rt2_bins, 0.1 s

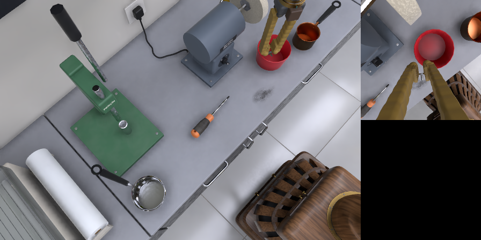R 638 -153 139, 0 2 -100, -57 -82 -2, 12. Camera 425 416 968, 28 -20 -94, -70 -71 -5

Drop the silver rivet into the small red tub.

0 130 116 121 128 128 128 236
